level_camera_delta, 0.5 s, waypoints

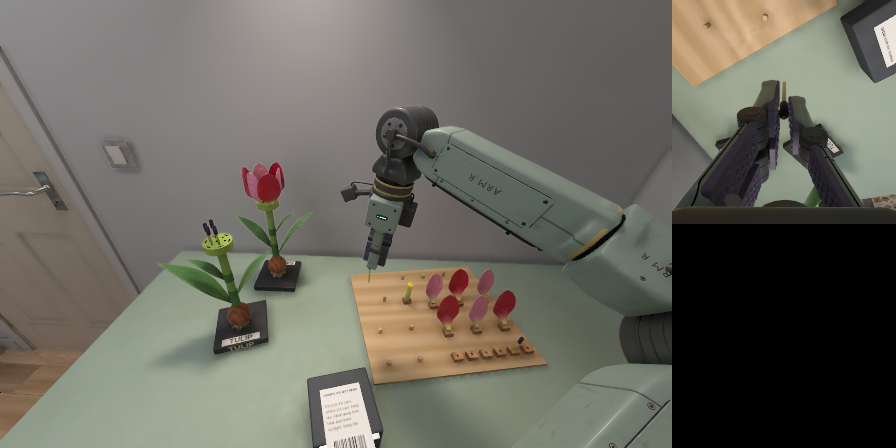R 76 320 392, -11 99 4, -38 0 -92, 7. Base. Head 14 31. Camera 590, 0 52 85, 100 0 0

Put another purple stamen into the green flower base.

R328424524500462504501 B500500500 E499500
